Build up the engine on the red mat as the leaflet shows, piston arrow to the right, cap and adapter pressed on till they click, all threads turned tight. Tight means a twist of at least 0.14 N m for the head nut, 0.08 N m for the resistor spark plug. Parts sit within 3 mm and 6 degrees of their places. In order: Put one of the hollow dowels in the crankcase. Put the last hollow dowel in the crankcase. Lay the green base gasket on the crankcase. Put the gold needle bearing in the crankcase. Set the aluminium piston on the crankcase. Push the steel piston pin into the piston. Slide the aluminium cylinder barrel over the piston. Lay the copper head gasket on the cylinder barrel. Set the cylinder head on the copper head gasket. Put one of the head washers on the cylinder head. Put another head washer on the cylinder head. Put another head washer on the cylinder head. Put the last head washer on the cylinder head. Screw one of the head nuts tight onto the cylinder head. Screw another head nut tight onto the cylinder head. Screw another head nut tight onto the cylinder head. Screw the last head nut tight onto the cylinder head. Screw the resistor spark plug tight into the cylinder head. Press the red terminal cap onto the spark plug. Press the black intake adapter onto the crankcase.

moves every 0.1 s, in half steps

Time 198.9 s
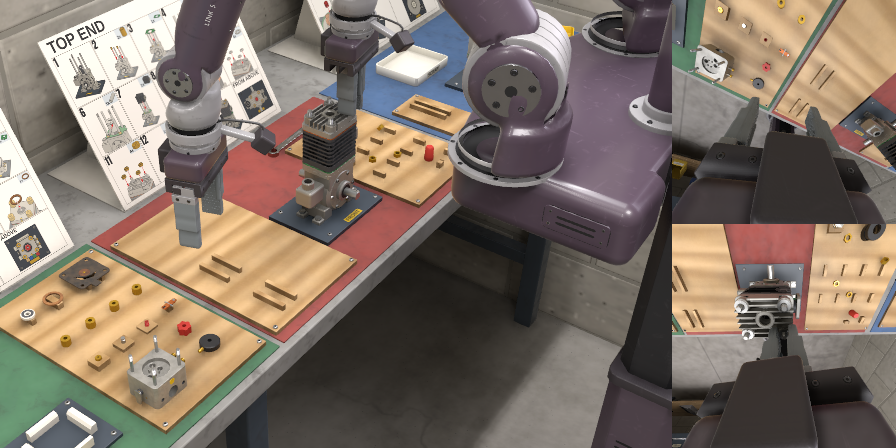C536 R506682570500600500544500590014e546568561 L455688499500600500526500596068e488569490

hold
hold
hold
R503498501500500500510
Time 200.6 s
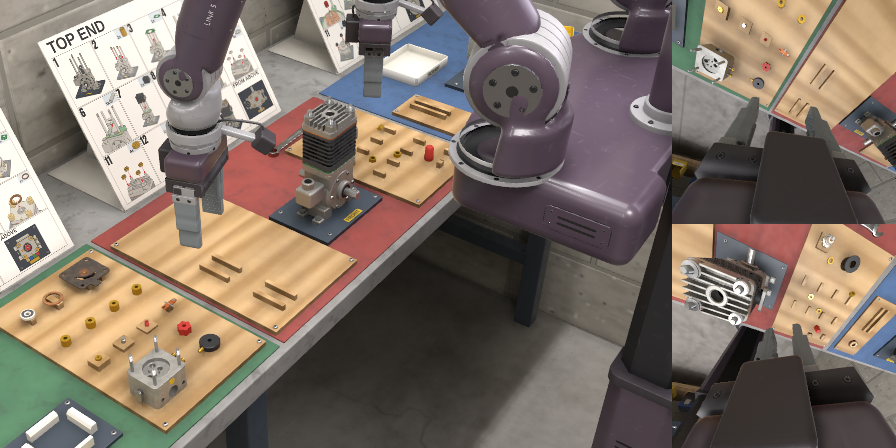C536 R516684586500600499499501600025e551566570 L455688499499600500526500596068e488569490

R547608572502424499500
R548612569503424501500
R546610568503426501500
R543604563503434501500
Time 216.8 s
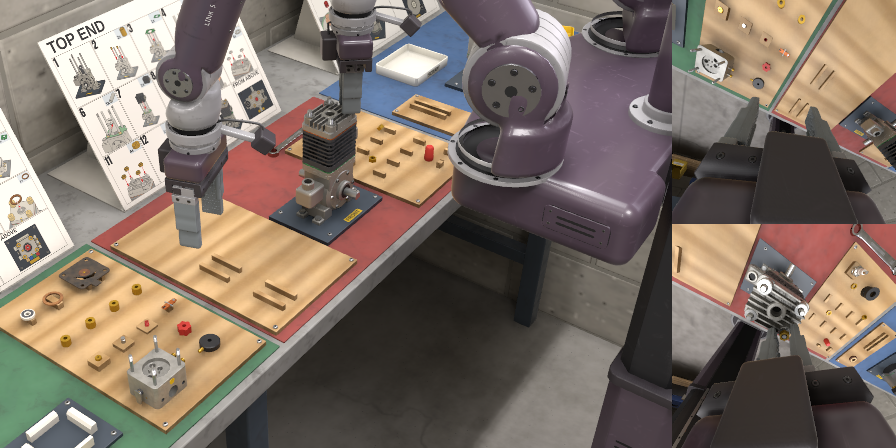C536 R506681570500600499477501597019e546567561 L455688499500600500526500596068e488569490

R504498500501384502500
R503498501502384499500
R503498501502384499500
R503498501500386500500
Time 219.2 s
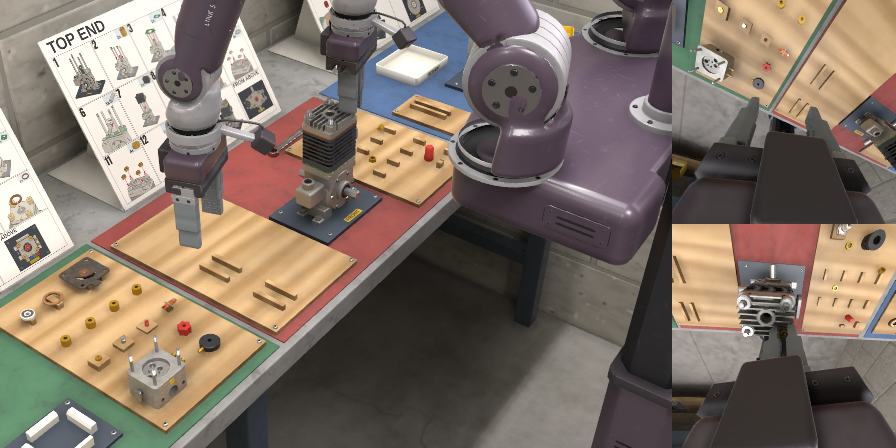C536 R506681570500600500546500589012e546567561 L455688499500600500526500596068e488569490

R503498501498614501500
R503498501498616501500
R503498501500616500500
R503498501500616500500
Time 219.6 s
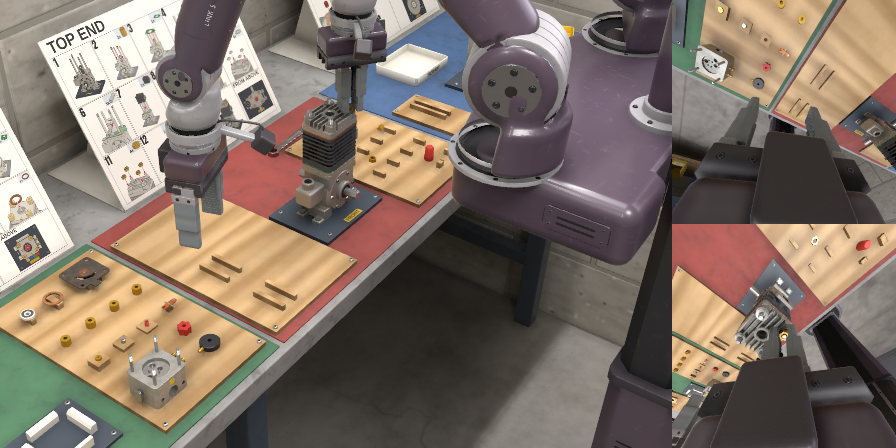C536 R506681570501600500597499522012e546567561 L455688499500600500526500596068e488569490

R503498501498616501500
R503498501500616500500
R503498501500616500500
R503498501501616502500
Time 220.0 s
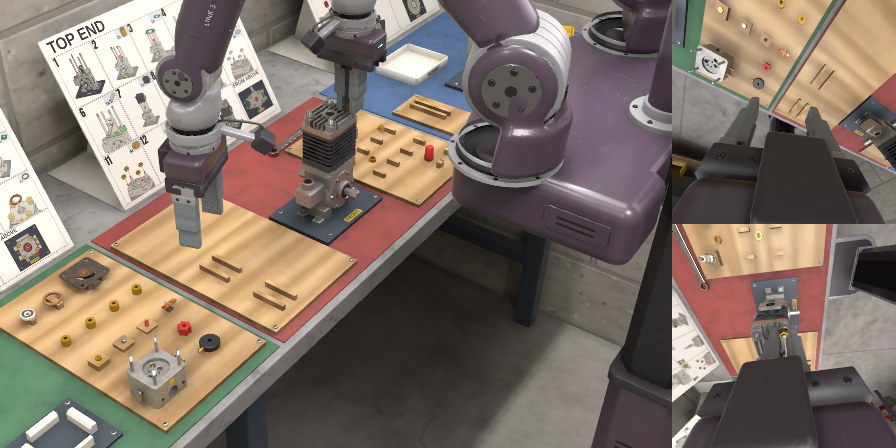C536 R506681570501600499579499439012e546567561 L455688499500600500526500596068e488569490

R503498501501616502500
R503498501500616500500
R503498501500616500500
R503498501500590500500
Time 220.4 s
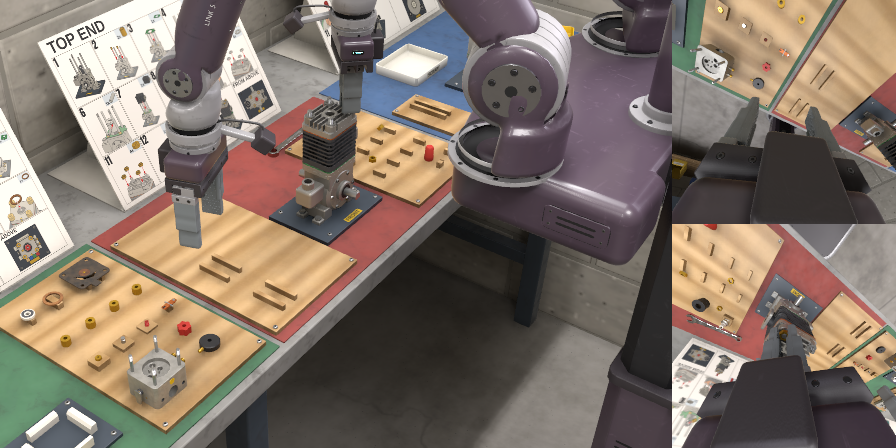C536 R506681570500600500507500400012e546567561 L455688499500600500526500596068e488569490

R503498501500542500500
R504498500500510500500
hold
hold
R503498501500500500510
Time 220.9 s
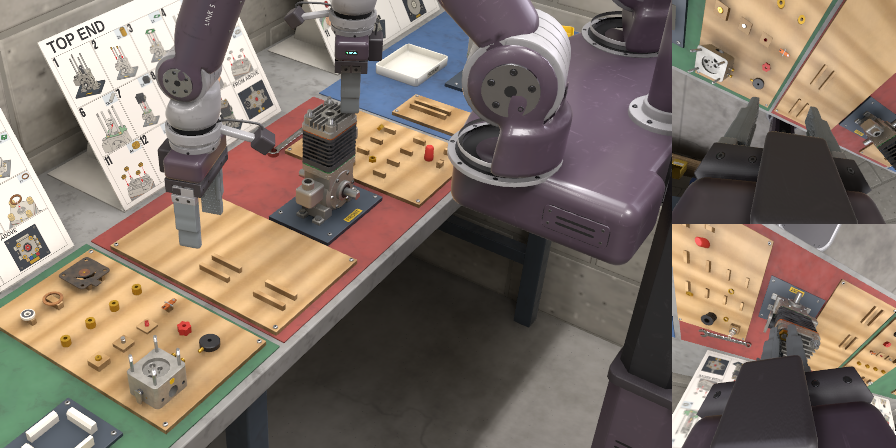C536 R506681570500600500496500400012e546567561 L455688499500600500526500596068e488569490

R503498501500500500507
hold
hold
R503498501500474500500
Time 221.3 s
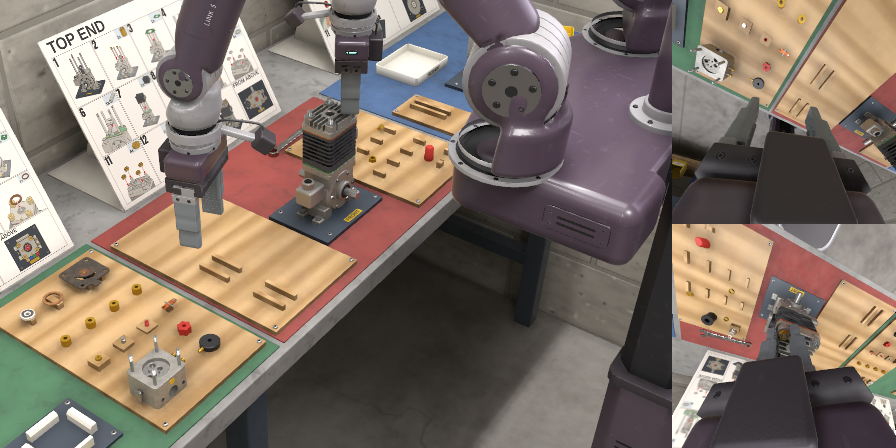C536 R506681570500600500496500400019e546567561 L455688499499600500526500596068e488569490

R503498501500428500500
R504498500500396500500
R504498500500386500500
R502498499500384500500
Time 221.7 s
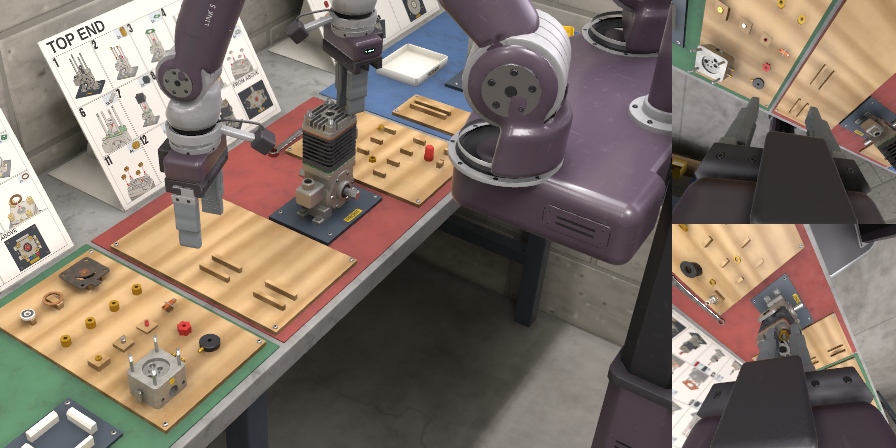C536 R506681570501600500560500420019e546567561 L455688499500600500526500596068e488569490

R502498499498384501500
R503498501498384501500
R504498502500384500500
R503498501500384500500
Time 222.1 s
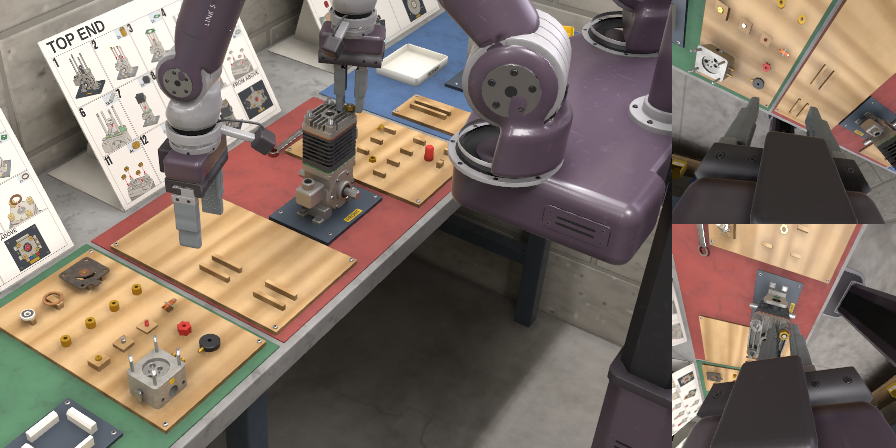C536 R506681570500600500600500495019e546567561 L455688499500600500526500596068e488569490

R502500499500384500500
R503500501500384500500
R503498501500384500500
R503498501500384500500
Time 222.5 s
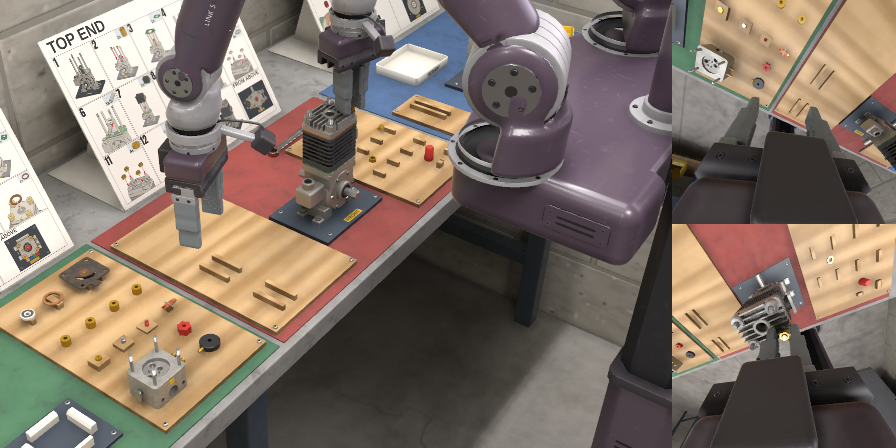C536 R506681570500600500568500573019e546567561 L455688499500600500526500596068e488569490

R503498501500384500500
R504498500500384500500
R504498500500386500500
R503498501501386502500
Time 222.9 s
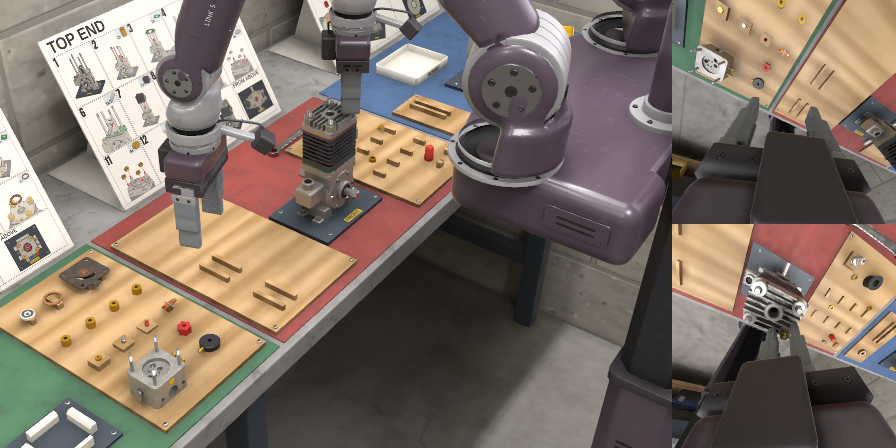C536 R506681570501600500488500599019e546567561 L455688499500600500526500596068e488569490

R503498501501384502500
R503498501500384500500
R503500501500384500500
R503500501500384500500
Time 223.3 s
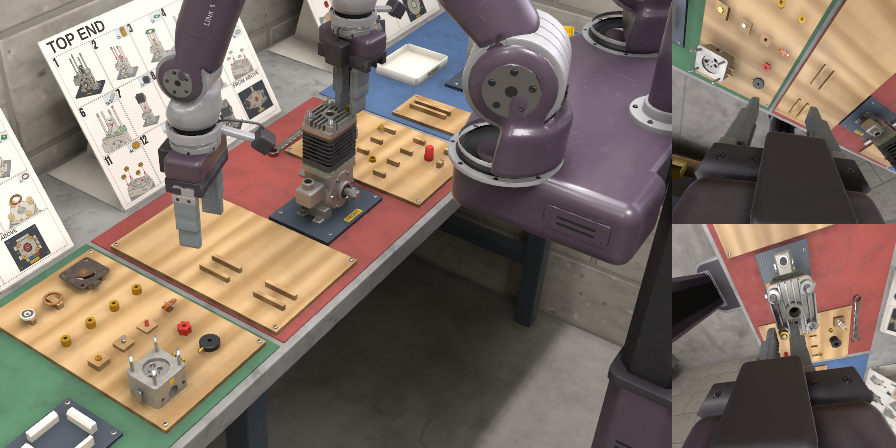C536 R506681570500600500416500555019e546567561 L455688499499600500526500596068e488569490

R503498501500384500500
R503498501501384502500
R503498501501384502500
R504498500500410500481
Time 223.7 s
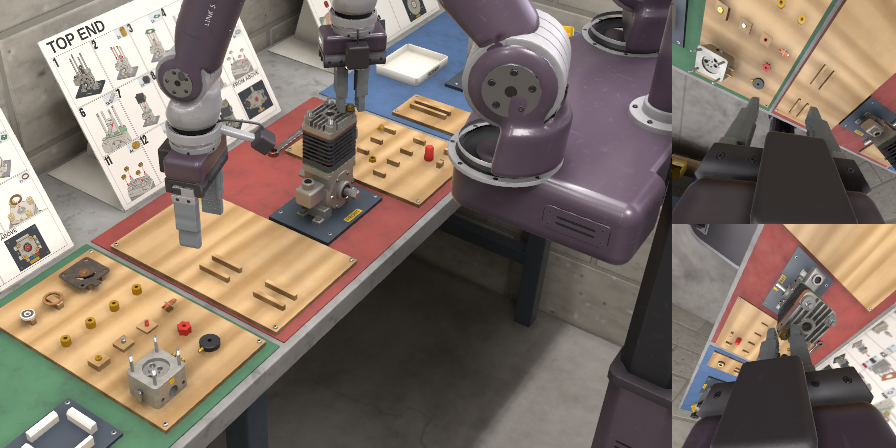C536 R506681570500600500404500471019e546567561 L455688499500600500526500596068e488569490

R502498499500458500500
R503498501500490500500
R503498501
R503498501501526502500
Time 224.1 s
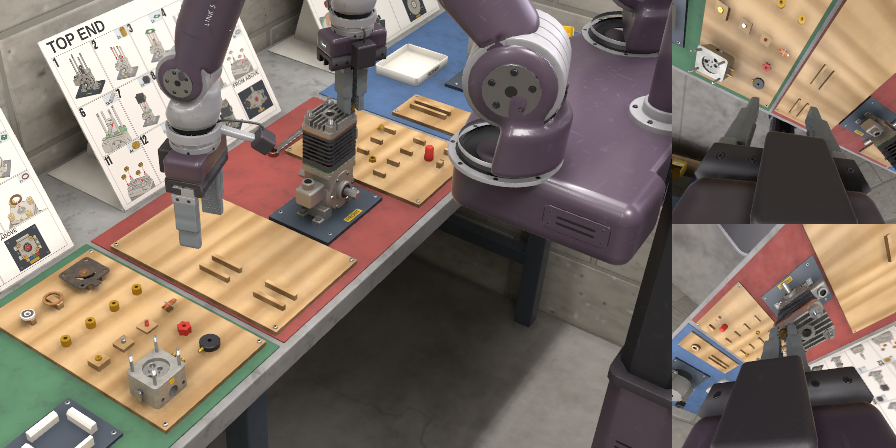C536 R506681570501600500412500453012e546567561 L455688499500600500526500596068e488569490

R503498501501574502500
R503498501500606500500
R503498501498614501500
R503498501498616501500
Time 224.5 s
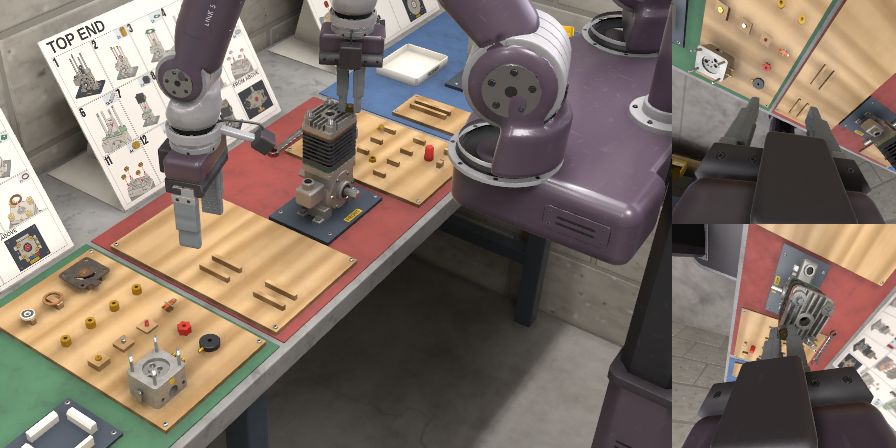C536 R506681570500600500402500519012e546567561 L455688499500600500526500596068e488569490

R503498501500616500500
R503498501500616500500
R503498501500616500500
R503498501498616501500
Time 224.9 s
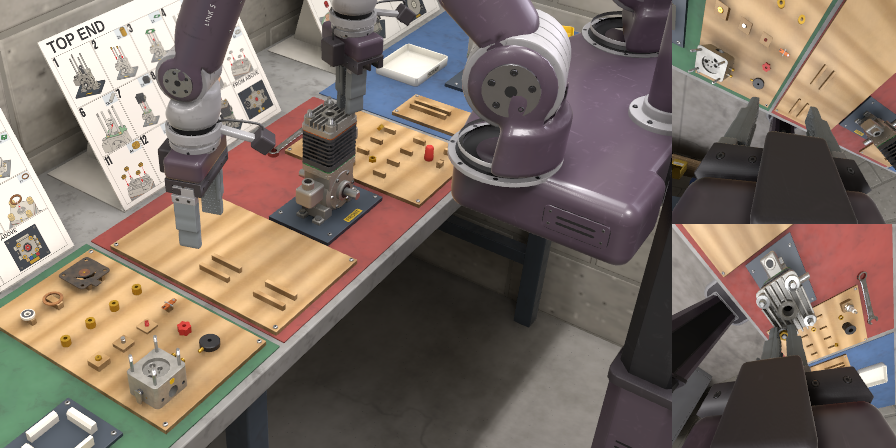C536 R506681570500600500452500588012e546567561 L455688499500600500526500596068e488569490

R503498501498614501500
R504498500498614501500
R504498500500616500500
R504498500500616500500
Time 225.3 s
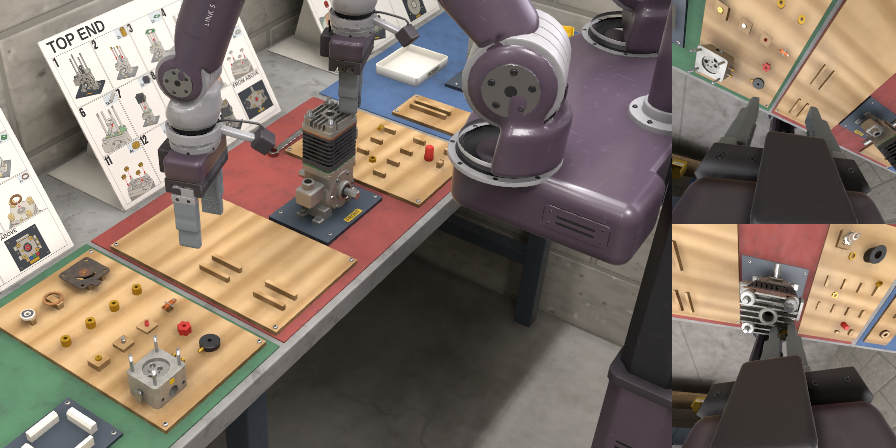C536 R506681570500600500536500593012e546567561 L455688499500600500526500596068e488569490

R504498500498616501500
R504498500498616501500
R504498500498616501500
R504498500498616501500
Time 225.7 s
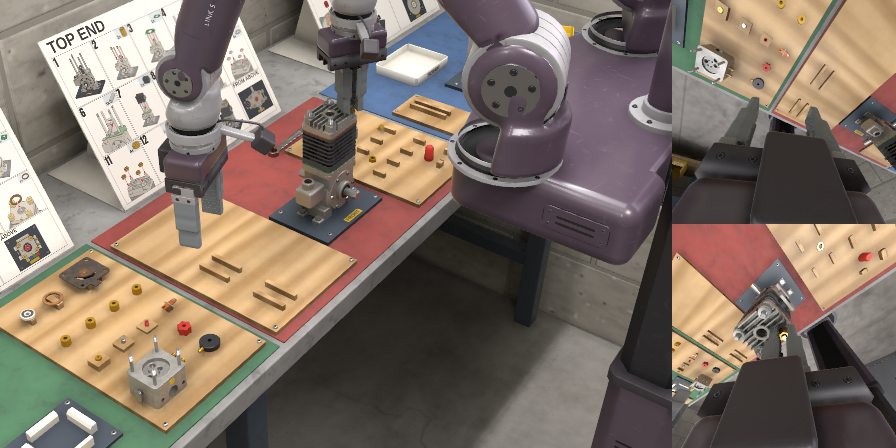C536 R506681570500600500595500533012e546567561 L455688499500600500526500596068e488569490

R503498498498616501500
R502498499500616500500
R502498499500616500500
R502498499498616501500
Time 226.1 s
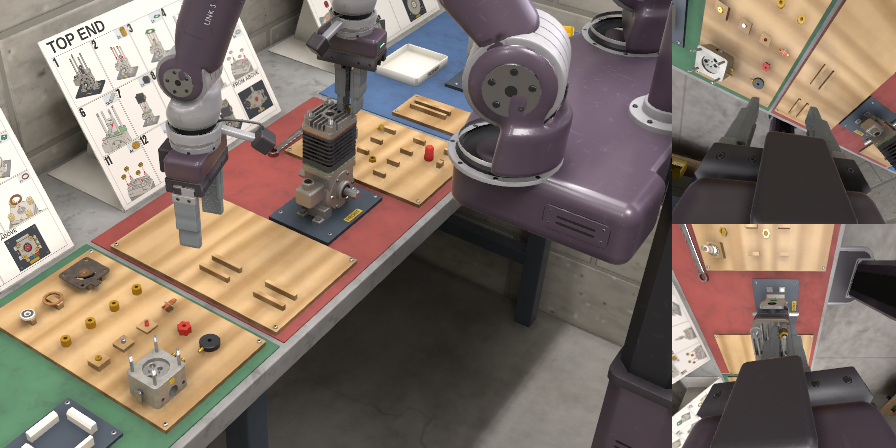C536 R506682570501600500586500448012e546567561 L455688499499600500526500596068e488569490

R502498499498616501500
R502498499500616500500
R502498499500614500500
R502498499500588500500
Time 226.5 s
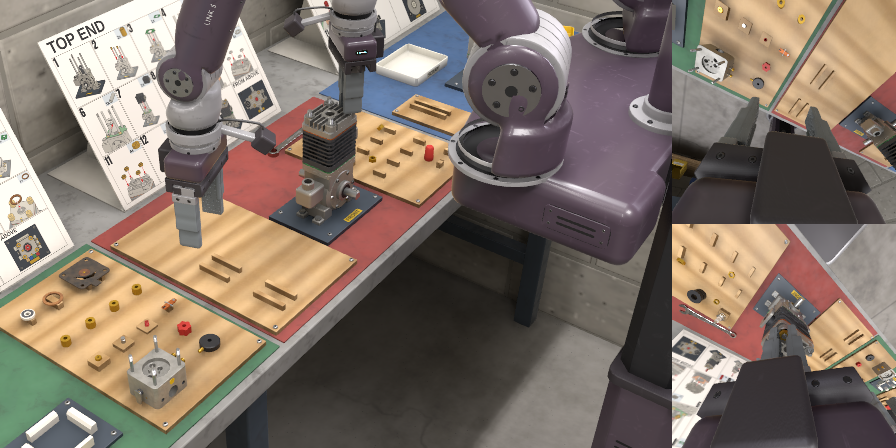C536 R506682570501600500516500401012e546567561 L455688499499600500526500596068e488569490

R503498501501544502500
hold
hold
hold
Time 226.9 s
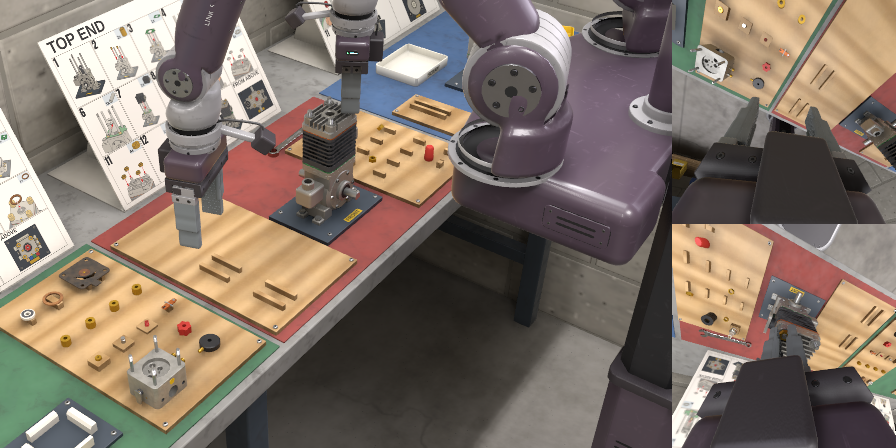C536 R506682570500600500496500400012e546567561 L455688499500600500526500596068e488569490

R502498499500500500510
R502498499500500500507
hold
hold
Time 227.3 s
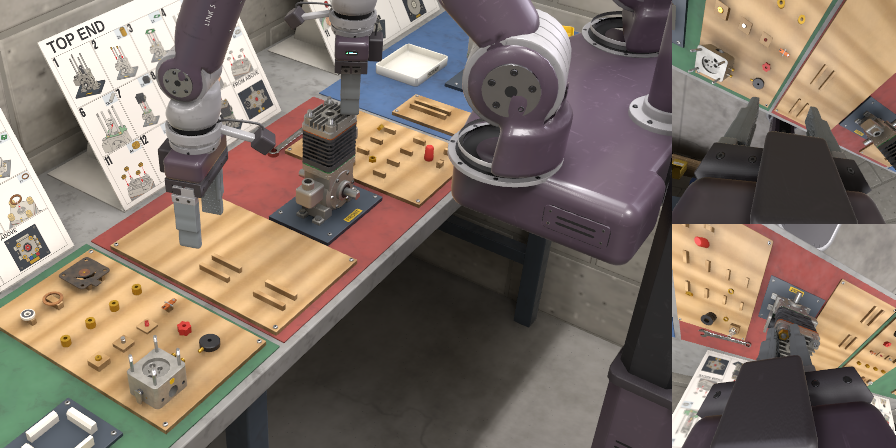C536 R506682569500600500496500400019e546567561 L455688499500600500526500596068e488569490

R503500501500474500500
R503500501500428500500
R503498501500396500500
R503498501500384500500
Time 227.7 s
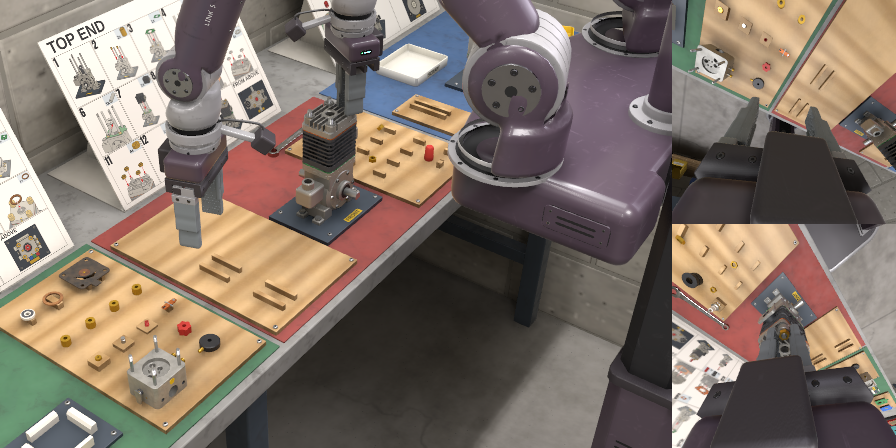C536 R506682570500600500551500414019e546567561 L455688499500600500526500596068e488569490

R504498500500384500500
R504498500500384500500
R503498501500384500500
R503498501500384500500
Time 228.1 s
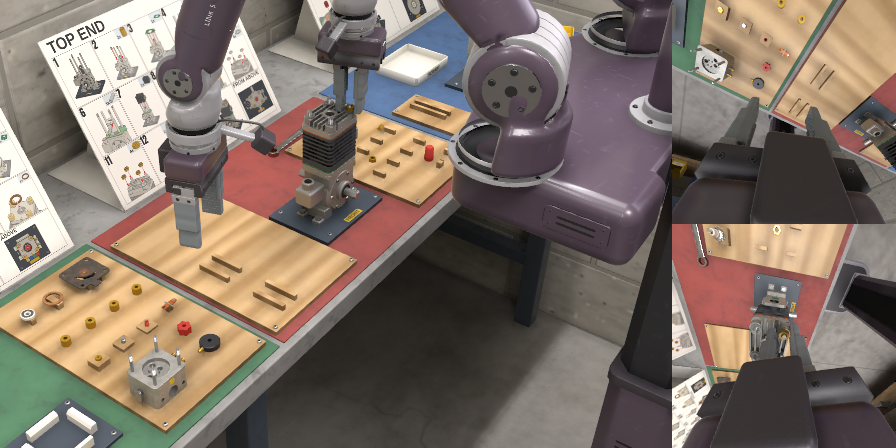C536 R506682570500600500599500484019e546567561 L455688499499600500526500596068e488569490

R503498501500384500500
R503498501500384500500
R503498501500384500500
R503498501500386500500
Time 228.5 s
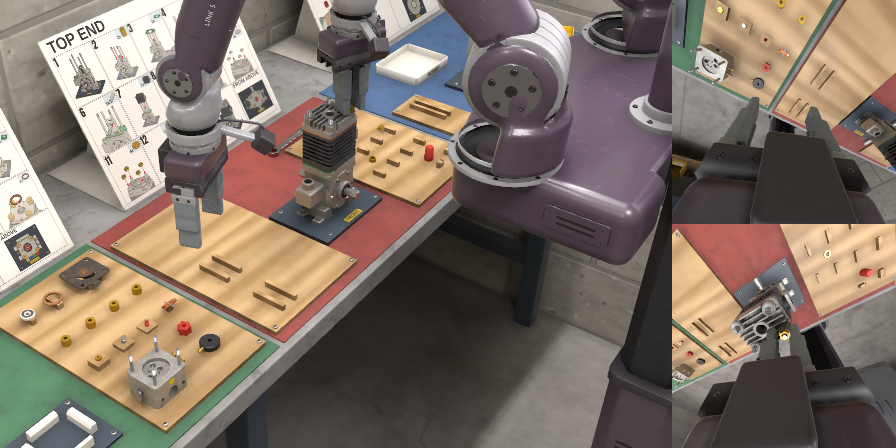C536 R506681570500600500576500566019e546567561 L455688499500600500526500596068e488569490

R503500501500386500500
R503500501500384500500
R503498501500384500500
R503498501500384500500
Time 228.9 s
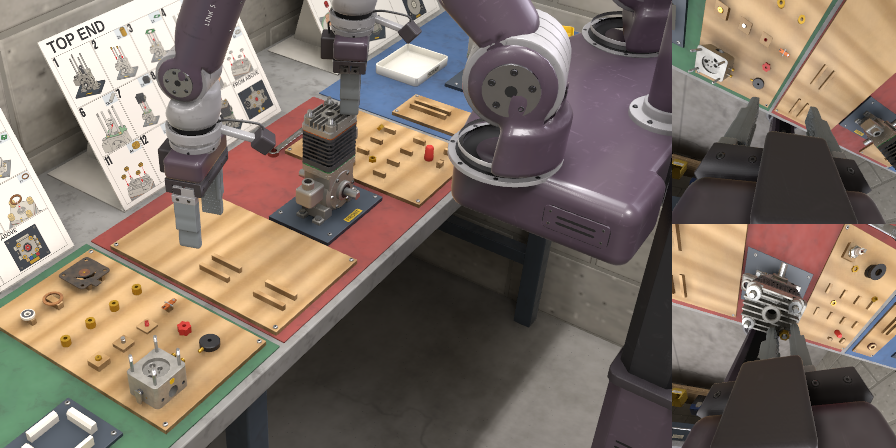C536 R506682570500600499499501600019e546567561 L455688499500600500526500596068e488569490

R503498501500384500500
R504498500500384500500
R504498500501384502500
R503498501501384502500
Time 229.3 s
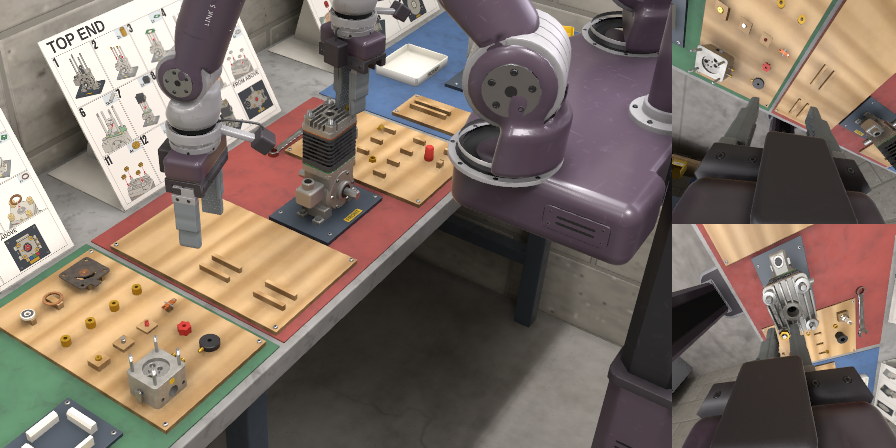C536 R506682570500600499422500563019e546567561 L455688499500600500526500596068e488569490

R503498501502384499500
R503498501502386499500
R503500501500386500500
R503500501498384501500
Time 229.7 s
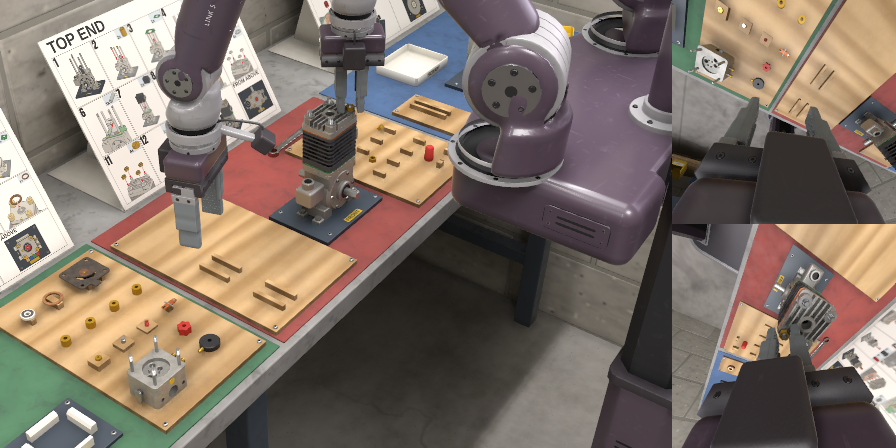C536 R506682570501600500402501481019e546567561 L455688499500600500526500596068e488569490

R503498501499410503481
R503498501501456502500
hold
hold
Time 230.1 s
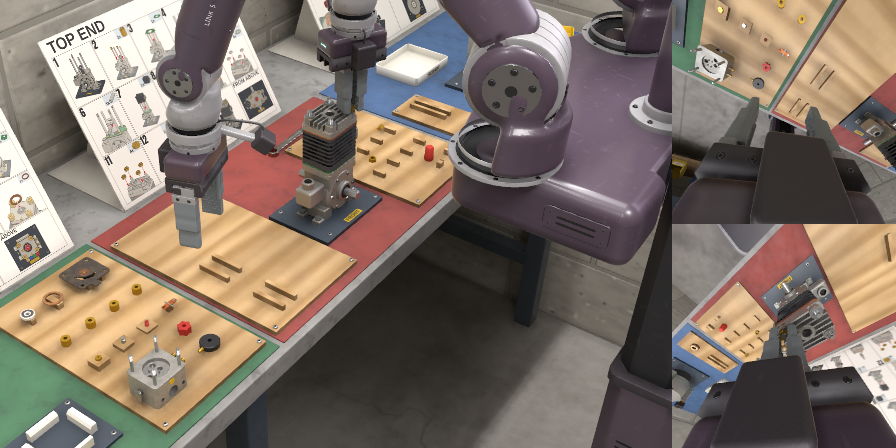C536 R506682570500600500412500453012e546567561 L455688499499600500526500596068e488569490

R503498501500526500500
R503498501500572500500
R503498501500604500500
R503498501500612500500
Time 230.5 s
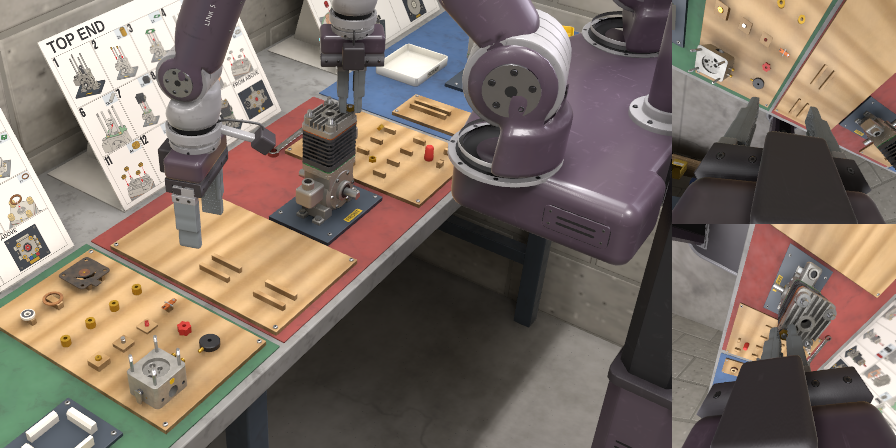C536 R506682570500600500400500507012e546567561 L455688499500600500526500596068e488569490

R502498499500612500500
R502498499498612501500
R502498499498612501500
R502498499500614500500
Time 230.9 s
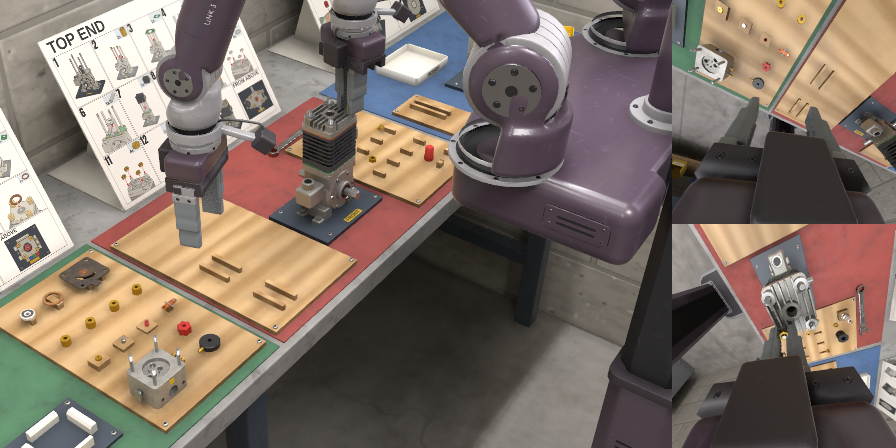C536 R506682570500600500439500579012e546567561 L455688499499600500526500596068e488569490

R503498501500614500500
R503498501498612501500
R503498501498612501500
R503498501500614500500
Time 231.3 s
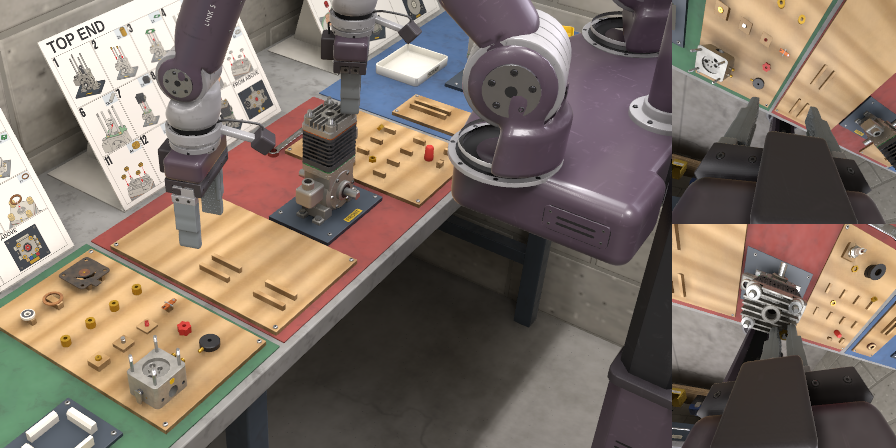C536 R506682570500600500520500598012e546567561 L455688499500600500526500596068e488569490

R503498501500614500500
R503498501500612500500
R503498501500612500500
R503498501498614501500
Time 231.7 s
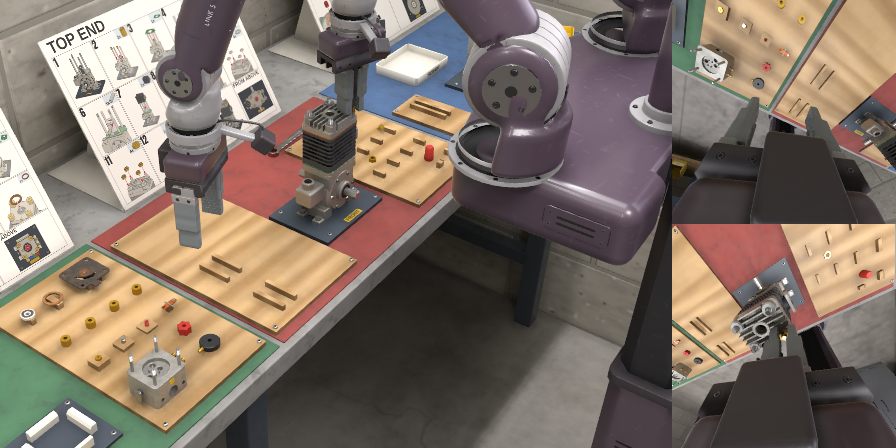C536 R506682570501600500587499549012e546567561 L455688499500600500526500596068e488569490

R503498501498614501500
R503498501500612500500
R503498501500612500500
R503498501500614500500
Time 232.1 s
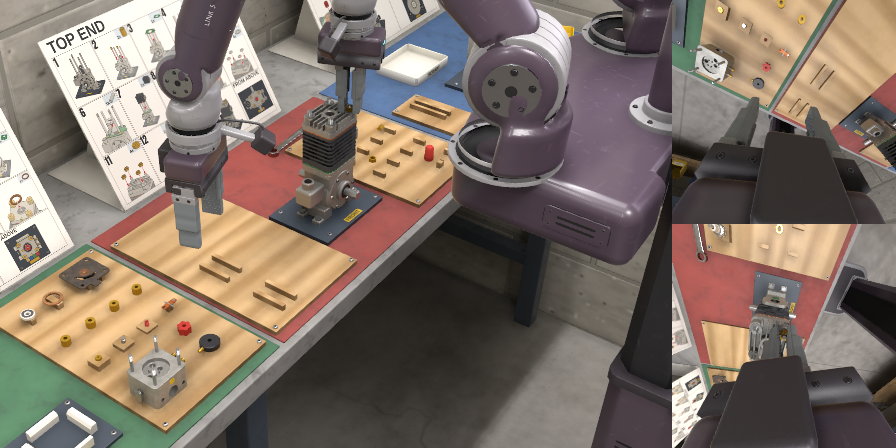C536 R506682570500600499594499467012e546568561 L455688499500600500526500596068e488569490

R503498501500610500500
R503498501500600500500
R503498501501588502500
R503498501501578502500
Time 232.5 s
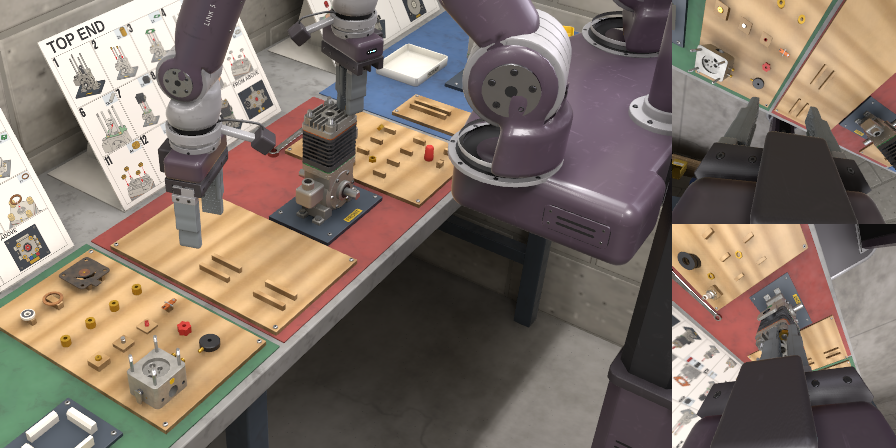C536 R506682570500600500551500414013e546567561 L455688499499600500526500596068e488569490

R503498501500556500500
R503498501500526500500
hold
hold
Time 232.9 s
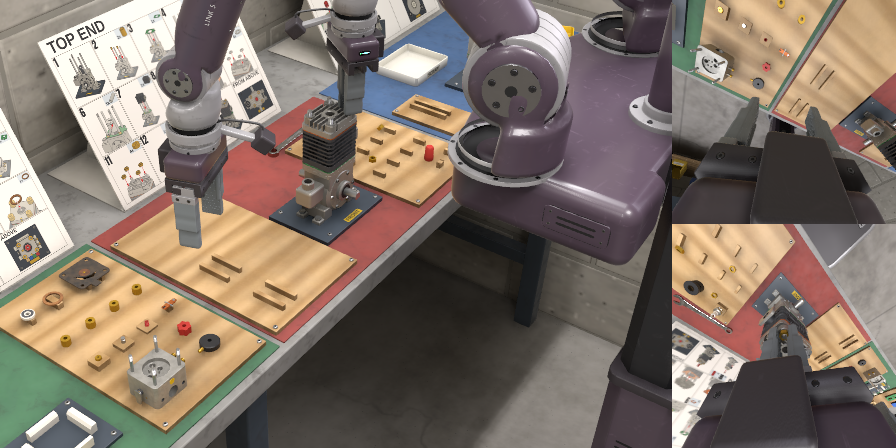C536 R506682570500600500534500406014e546567561 L455688499500600500526500596068e488569490

R503498501500500500510
R503498501500500500508
hold
hold
R504496500
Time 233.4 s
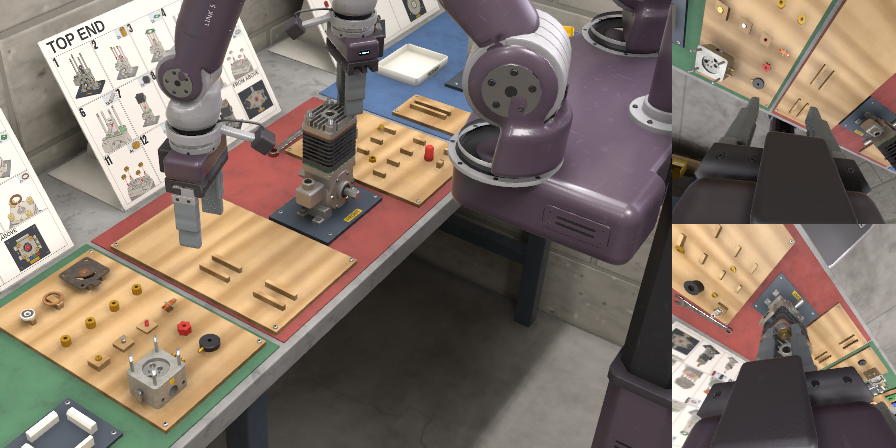C536 R506682570500600500534500406022e546567561 L455688499500600500526500596068e488569490

R504484500
R505472504500496500500
R512472523500476500500
R521484546500452500503
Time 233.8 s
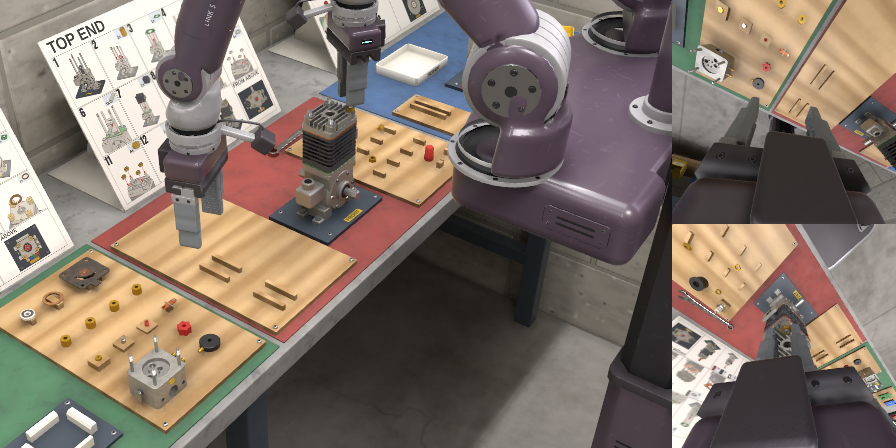C536 R507677572500600500541500409022e548564562 L455688499500600500526500596068e488569490

R531498570500424500500
R537510583500404500500
R535530579502396499500
R528550565502392499500
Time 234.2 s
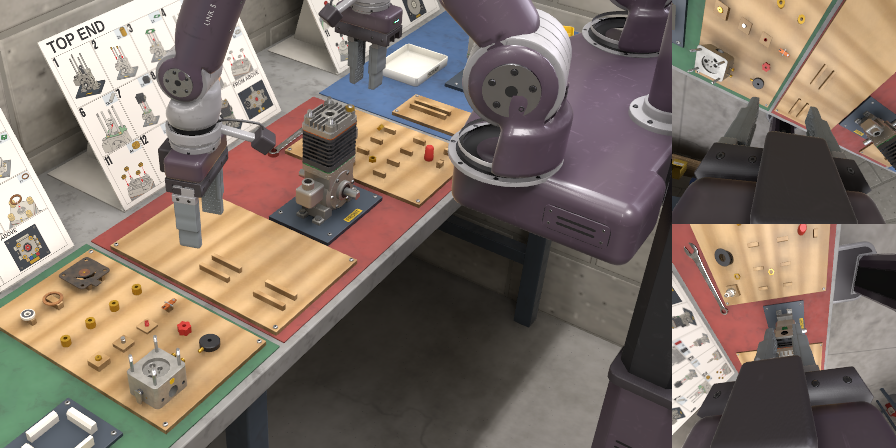C536 R513680588500600499588500453025e551566572 L455688499499600500526500596068e488569490

R522572547503392501500
R518588536501392502500
R514594531501392502500
R512596528503394501500
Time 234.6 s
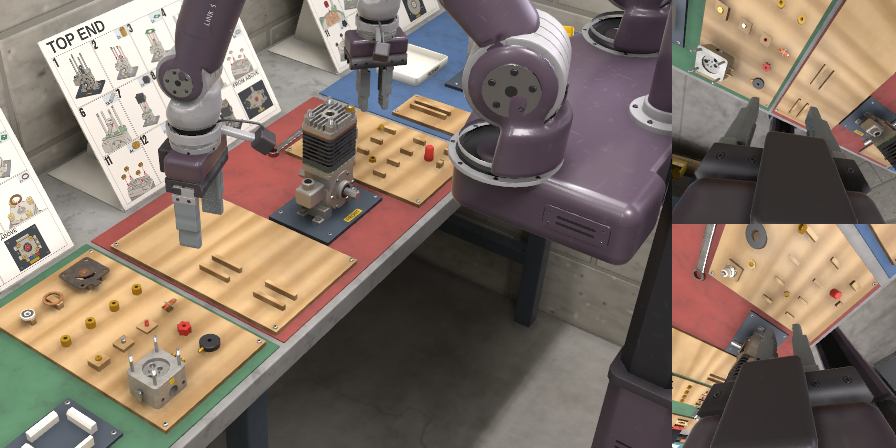C536 R517698597500600499595500532025e546579581 L455688499499600500526500596068e488569490

R513596525503400501500
R514592522501410502500
R508570514501444502500
R505546504503478501500
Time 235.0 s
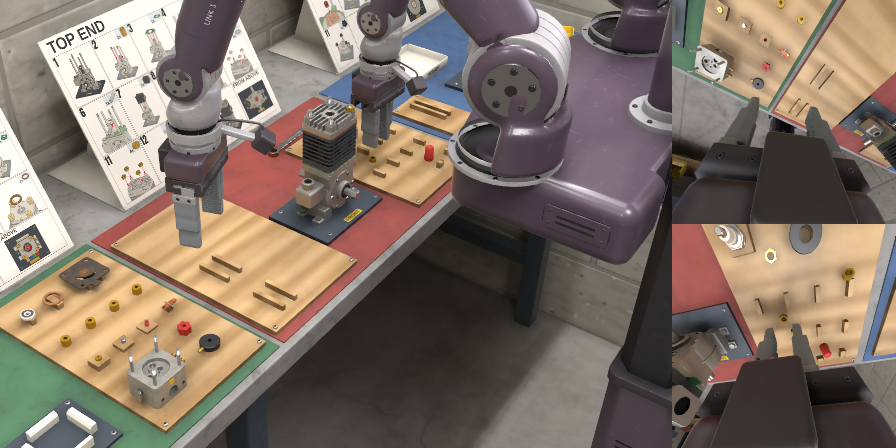C536 R519717601501600499559501581025e542595587 L455688499499600500526500596068e488569490

R502522499
R502506499501500502500
hold
hold
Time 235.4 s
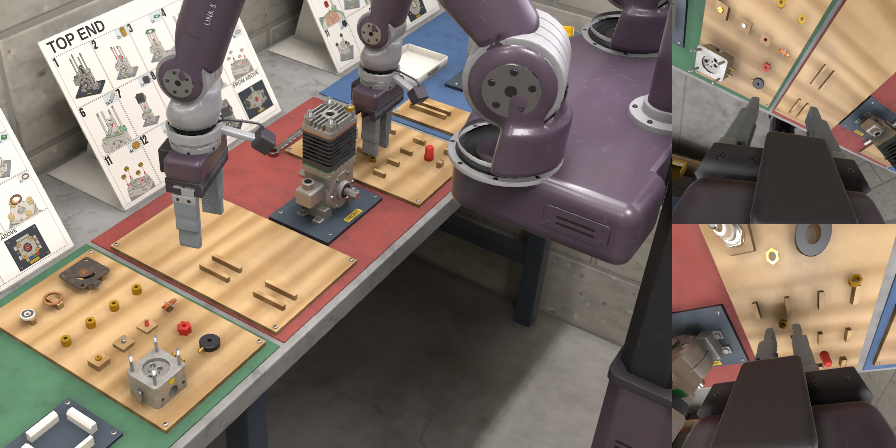C536 R519720601500600500557500582025e542598587 L455688499499600500526500596068e488569490

R502516499500502500500
R502530499500504500500
R502528499
R502518499
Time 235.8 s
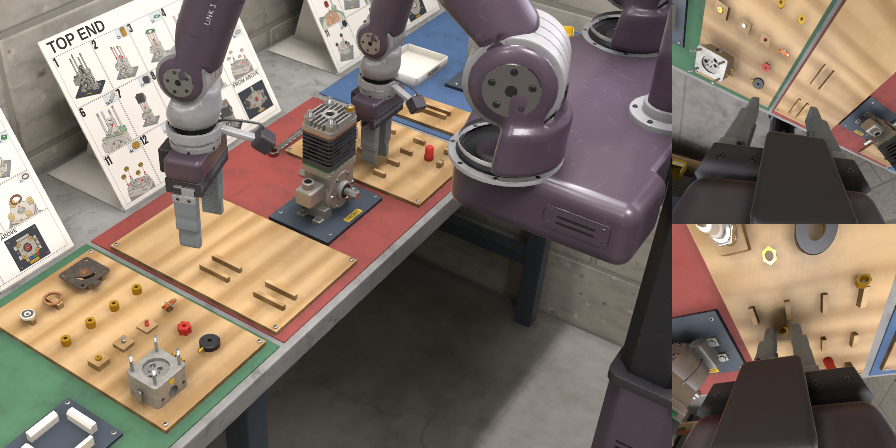C536 R519725601501600499558500581025e541602587 L455688499499600500526500596068e488569490

hold
hold
hold
R502500499500500500475
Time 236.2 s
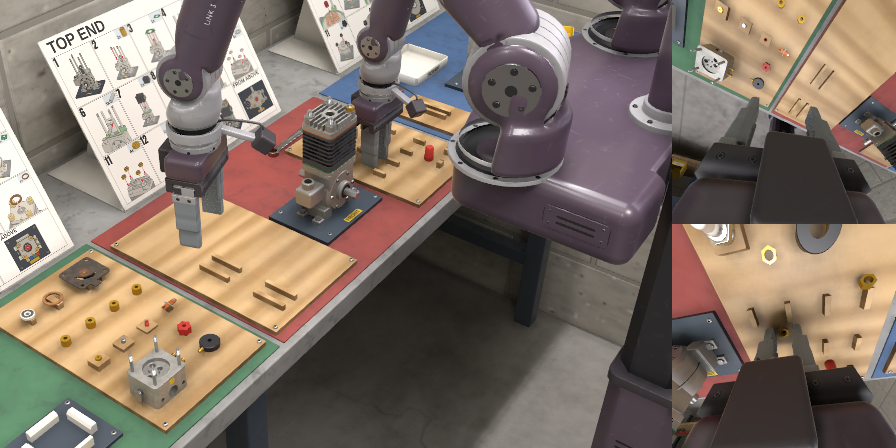C536 R519726601500600500558500581025e541603587 L455688499499600500526500596068e488569490

hold
hold
hold
R503498501
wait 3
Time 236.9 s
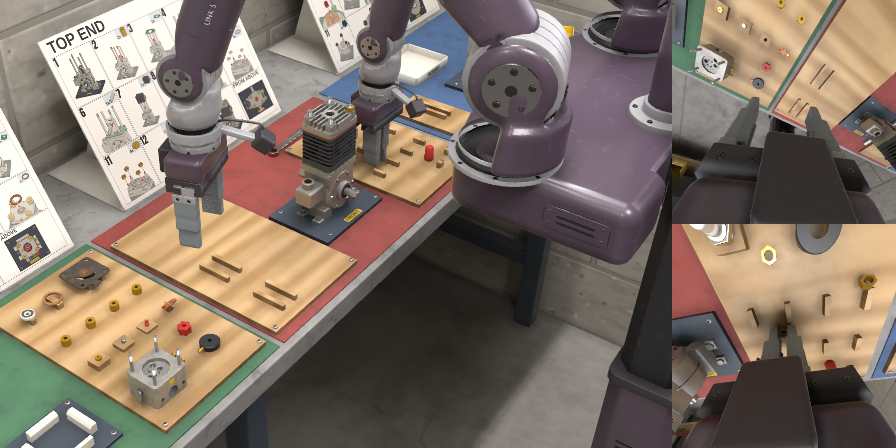C536 R519726601500600500558500581012e541603587 L455688499499600500526500596068e488569490

R502482499500490500500
R502462499500476500500
R498432497500450500500
R494408490500424500500
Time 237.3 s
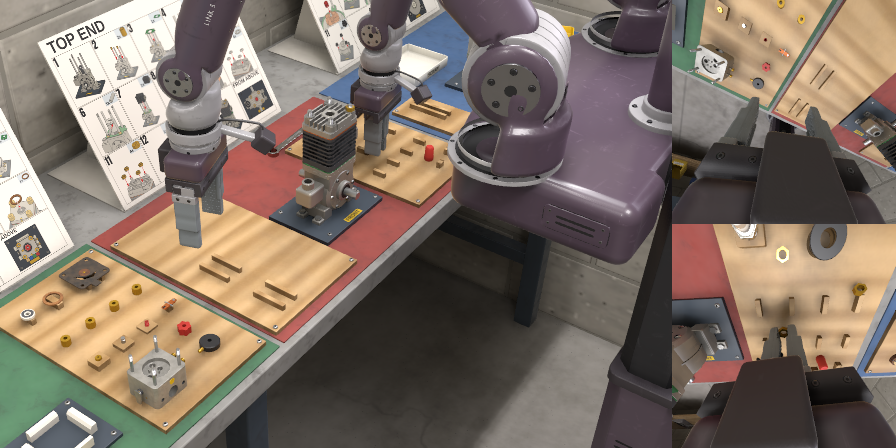C536 R519718601500600500541500591012e542596586 L455688499500600500526500596068e488569490

R488402481500406500500
R484410474499398498500
R478420469499394498500
R475428466499392498500
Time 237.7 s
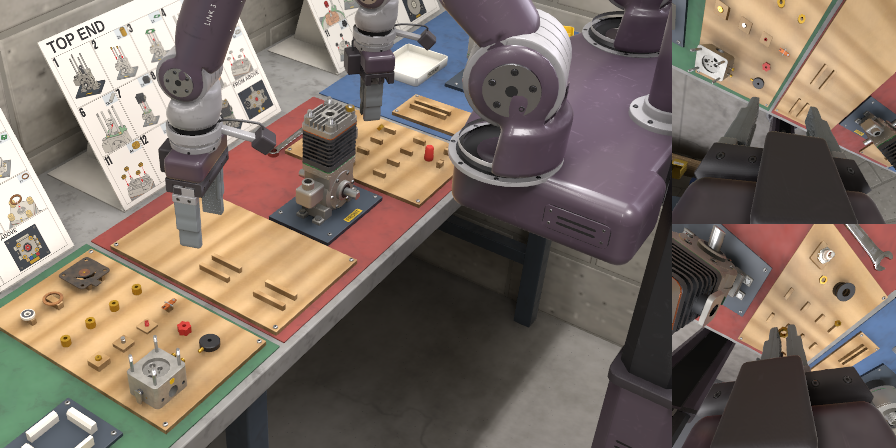C536 R515698596499600500469500595012e545580580 L455688499500600500526500596068e488569490

R475434466499392498500
R473436465500392500500
R473438465500392500500
R472440463500392500500
